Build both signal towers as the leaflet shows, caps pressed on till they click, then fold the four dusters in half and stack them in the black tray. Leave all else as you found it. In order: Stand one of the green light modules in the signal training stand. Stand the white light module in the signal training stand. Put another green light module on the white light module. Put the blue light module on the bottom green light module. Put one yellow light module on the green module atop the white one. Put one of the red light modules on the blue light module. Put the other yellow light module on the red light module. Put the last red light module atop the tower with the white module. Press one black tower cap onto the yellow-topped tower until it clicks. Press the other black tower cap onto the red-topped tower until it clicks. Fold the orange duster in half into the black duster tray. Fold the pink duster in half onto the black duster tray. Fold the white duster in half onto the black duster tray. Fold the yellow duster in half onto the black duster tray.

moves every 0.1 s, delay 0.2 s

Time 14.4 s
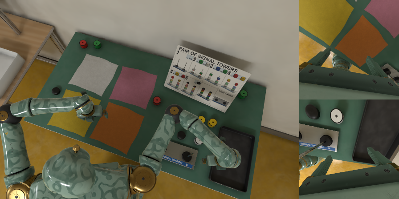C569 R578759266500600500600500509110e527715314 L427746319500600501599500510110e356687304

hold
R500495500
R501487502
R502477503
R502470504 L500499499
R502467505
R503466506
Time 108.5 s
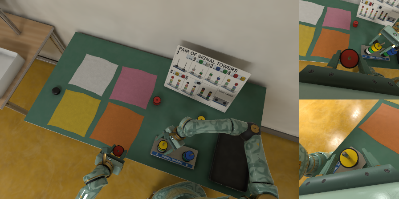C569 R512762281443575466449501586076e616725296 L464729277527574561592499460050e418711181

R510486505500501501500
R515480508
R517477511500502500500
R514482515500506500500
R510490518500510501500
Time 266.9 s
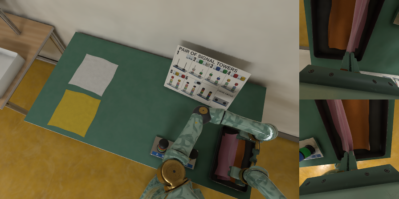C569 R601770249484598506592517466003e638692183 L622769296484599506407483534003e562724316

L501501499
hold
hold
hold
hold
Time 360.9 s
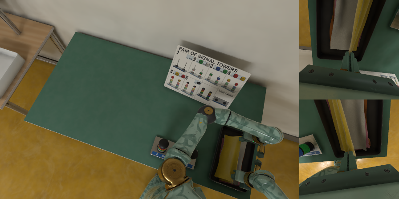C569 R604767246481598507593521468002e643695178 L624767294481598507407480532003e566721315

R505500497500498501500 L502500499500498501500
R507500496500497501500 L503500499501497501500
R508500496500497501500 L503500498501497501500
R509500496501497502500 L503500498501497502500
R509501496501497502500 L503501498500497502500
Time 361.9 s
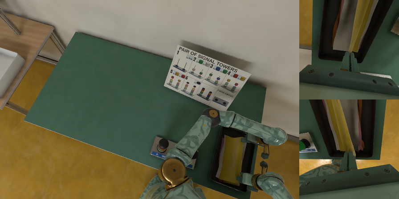C569 R611769244476597507593525475002e646699172 L627769292476597506406475524003e571721312

R502504499500500501500 L503503499
R501502499 L502502500500500501500
hold
R500500499
hold
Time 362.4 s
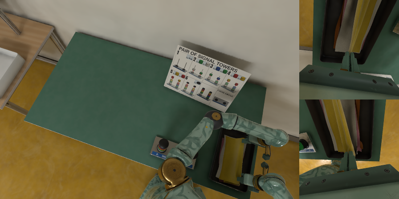C569 R613772243473596507593527475002e647702171 L629771292473596507407472525003e574722309

hold
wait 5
R499500499501500502500 L499499500501500500500
R499500499502500505500
R499500499502500508500 L500500500501500501500
R499501500502501509500
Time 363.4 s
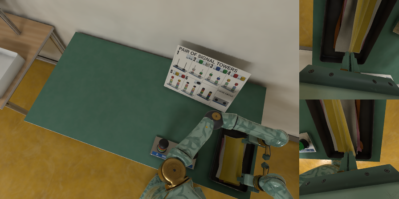C569 R612772243471595508592530475002e648703170 L629771292473596507407472525003e574722309

R498501500502501510500 L500500500501501502500
R498500499503500510500
R499500499503500510500 L500500499501501501500
R498501499503500510500 L500500499500501502500
R498501499502501510500 Le503494498
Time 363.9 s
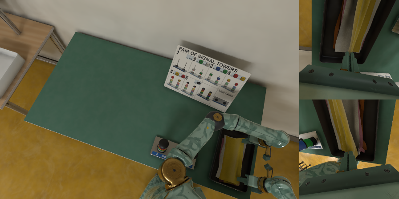C569 R612772243455588513585547476002e650710166 L629771292471595509408470525003e575721308

R498500500502501510500 L499500500501500501500
R498500500503500509500 L499500501501500501500
R499501499503500508500
R499500499502500506500 L499500500501501501500
R499500499501500504500
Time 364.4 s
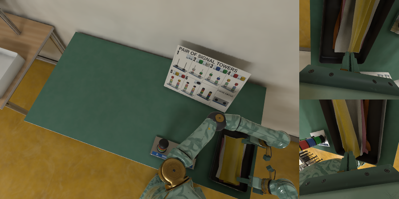C569 R612773243440578518575563479002e651719162 L629772291468594509409467526003e576720307

L500499500500500501500
L500499500
hold
hold
hold
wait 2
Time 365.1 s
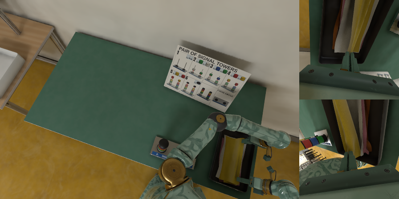C569 R612773243436574519572567479002e651722160 L629772291467594509410466526003e577720307

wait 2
R498497500499500499500 L499497501500500498500
R496494501498500497500 L497494501500501497500
R494491501498500495500 L495492502499501496500
R493490501497501493500 L495490502499501495500
R492488502497501492500 L494488502498501494500
R491487502497501491500 L493486502498501494500
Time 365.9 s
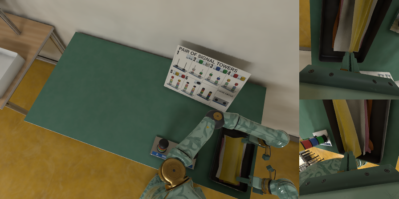C569 R610770244441579518575562477002e651718162 L628769292472596509408471527003e574719309

R490486503497501491500 L491486503498501494500
R487486504497501492500 L489486504498501494500
R487487504497501492500 L488487504498501494500
R486487504498500492500 L488486504498501494500
R485487504498500493500 L487487505498501494500
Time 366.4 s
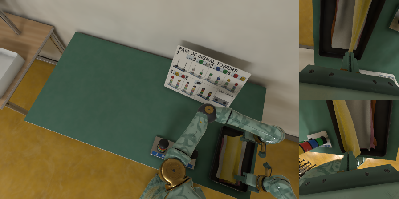C569 R605763246455588514584547473002e649706167 L623762294484598506406483530003e566717316

R485488505497501493500 L486488505498501494500
R484490505497501493500 L485490505498500494500
R483492505498501494500 L484491505498500495500
R483494505499500495500 L483493505498501496500
R483496505499500496500 L483496505499501496500
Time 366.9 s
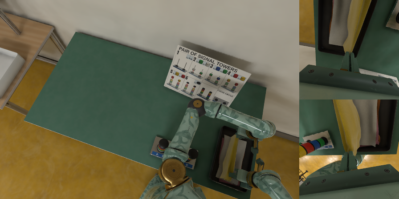C569 R596757249468594510589534470002e644694176 L616757296495600502405495531003e554717323

R484499505499500497500 L485499504
R487502504499500498500 L488502504499500499500
R492504502 L491503503
R495503502 L494503502
R497501501 L497502500
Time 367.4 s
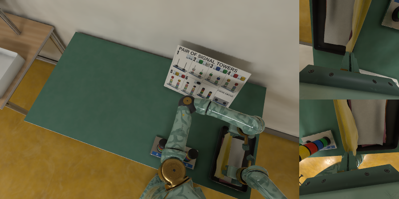C569 R588757251474596509591528469002e638689183 L608756299500600500405500532003e544718327

hold
R499500499
hold
hold
hold
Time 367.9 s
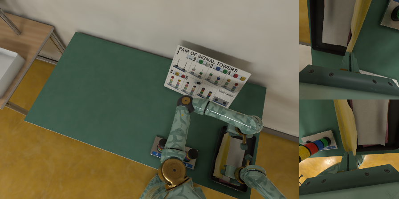C569 R587758252474596509591528469002e637690184 L607757299500600500405500532003e542718327

hold
R500500499
hold
hold
hold
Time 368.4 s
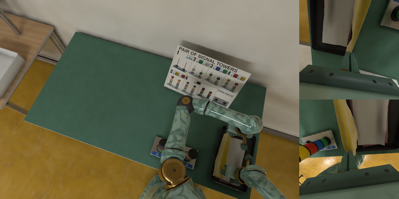C569 R587758252474596509591528469002e637690184 L607757299500600500405500532003e542718327

hold
hold
hold
hold
hold
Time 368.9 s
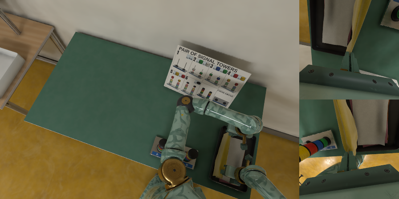C569 R587758252473596509591528469002e637690184 L607757299500600500405500532003e542718327

hold
R500501499 L499501500
R500503499 L500503500500501500500
R499506499500501500500e500500500 L500506500500501501500
R500508499500501501500e501503500 L501508500
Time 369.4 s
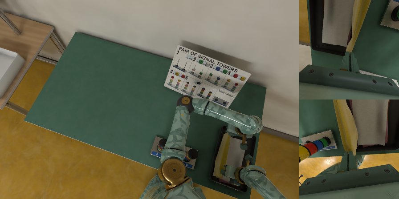C569 R588758251474596509591528469002e637690184 L607757299500600500405500532003e542718327

R502507498e503505498 L503508499501500501500
R504507497501500501500e505505495 L506506498501501502500
R506506497501501502500 L508505497501501502500
R509504496500501502500 L510504497502501502500
R510502496500501502500 L511502497502501503500
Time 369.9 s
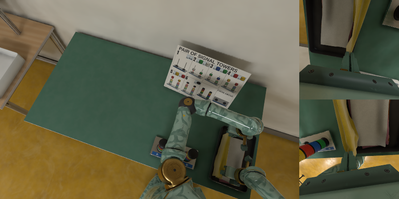C569 R589762251472595510590530468002e638692183 L609762298497600501406497534003e544720326

R509502495501500502500 L510502496501500503500
R509503495501500502500 L510502496501500503500
R510503496501500502500 L510502497502500503500
R510503496500500502500 L511503497502500503500
R509504495500500502500 L510503496502500503500
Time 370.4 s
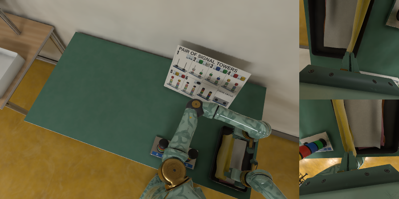C569 R594764249468594512588534468002e642695179 L615763296490599503407490534003e553720323

R509505495501500503500 L509504496502500503500
R509505496 L509505497502501503500
R509505496500500502500 L510505497501501503500
R508506496500500503500 L509505497501500503500
R508506496501500503500 L508506497502500503500
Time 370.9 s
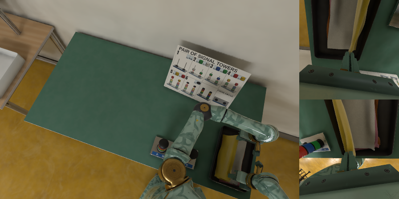C569 R600767247464592513587538468002e646700174 L621766295484598506408483534003e561719319

R507507496501500502500 L508507497502500503500
R506506497 L507506498502500503500
R505506497500500502500 L505505499501500502500
R504505498 L504504499501500501500
R502502498 L503503499501500501500
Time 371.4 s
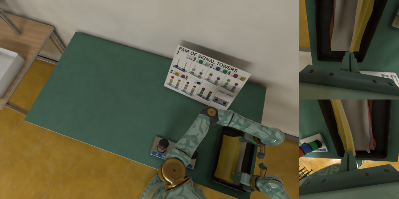C569 R604770246460591515585542469002e648705170 L625769293477597508409476534003e569720314

R500501498
hold
hold
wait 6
R500501499500499501500 L501501499500500501500
R501503499 L502503499501500502500
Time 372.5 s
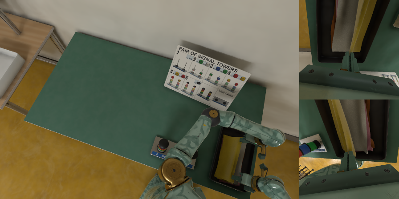C569 R606772245459590515584543468002e649707168 L626771293476597509409475533003e571721312

R503505498500499501500 L503505499
R504506497 L505506498501500502500
R505507497500500501500 L506507498501500503500
R506509497 L506508498502500502500
R506509497500500501500 L506509498502500502500
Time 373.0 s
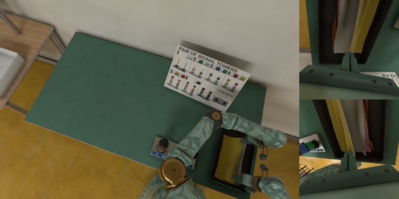C569 R607774245458589515584545470002e649709167 L628774292472596509410471533003e573721310

R506509497501500501500 L506509498501501503500
R506509497 L506508498501501503500
R506509497500500501500 L507509498502500502500
R506509497 L507509498502500502500
R506509497 L506508498
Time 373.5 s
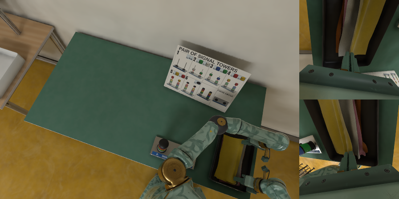C569 R611779244456588516583547470002e650714165 L632779291467594512412465532003e579724304

R505507497 L505507498501500501500
R505506497500499500500 L504505498
R504504497 L504503499
R503502497499499500500 L503502499500499500500
hold
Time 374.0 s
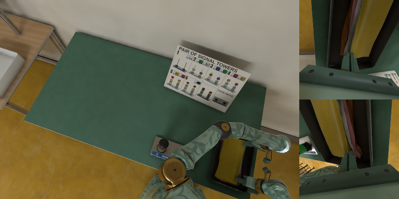C569 R615784242455588516583547471002e651717163 L635783290464593513413462532003e583727298

hold
hold
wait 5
R500497500500500500509 L500496501501501499510
R500495499500500500520 L501494501501501499520
R501494499 L501494499
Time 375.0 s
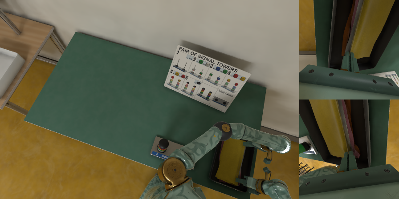C569 R615784242455588516583547471005e651718163 L636783289464593512413462531005e584727297

R501495500 L501496498
R502496500 L501496499
R502496499 L502496499
R503494498500500499500 L504494498
R505491497499500498500 L505491497
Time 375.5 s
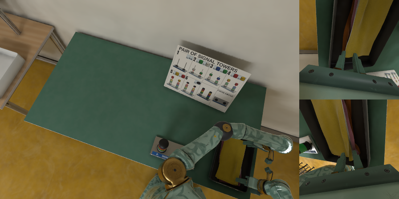C569 R616782242456588516583547471022e651716163 L636781290465593513413463531023e584726297

R506487497498500496500 L506487497499500498500
R507484498498500494505 L507484497498500496505
R506481498498500493500 L506480498498500495500
R504477498497500492509 L505477498498500494508
R502472500496500490500 L503473501497499492500
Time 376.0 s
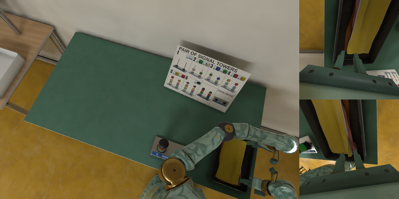C569 R620775240462592513586540470027e651711162 L640774288469594512411467532028e586722295

R500468504496500488509 L500468505497499491509
R497467507496500488500 L497467508497500491500
R495468508496500489508 L496469510497500491508
R494469509496500490500 L495469512497500491500
R494470510496500490509 L493470512497499492509
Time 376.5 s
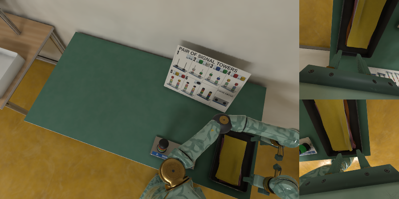C569 R620759242482598507593520468053e647694167 L641758290484599507407483533053e580715303

R494473510497499491500 L493473511497499492500
R494477508498499493508 L494477510497500493509
R496484505498500495500 L497484507498500496500e493499506
R498489503499500497500 L498490504499500498500
R499495502 L499495502
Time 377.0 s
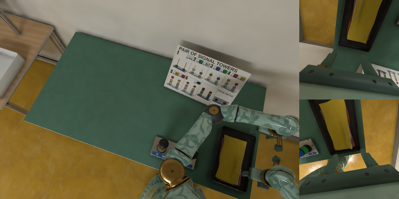C569 R617745247498600501595502468069e637679176 L638744297499600501405499533071e570709312

hold
L500499499500500500500
hold
hold
L499500500
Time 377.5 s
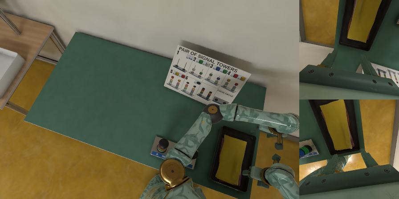C569 R617743248500600500595501468069e635677178 L637742298500600500405500533071e570709313

hold
hold
hold
L500500499
hold
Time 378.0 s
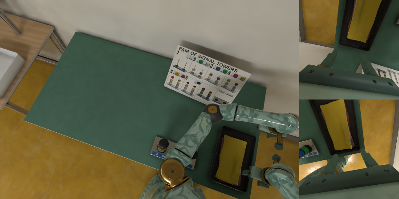C569 R617743248500600500595501468069e635677177 L637742298500600500405500533071e569709313

hold
L499499500
hold
hold
hold
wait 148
done
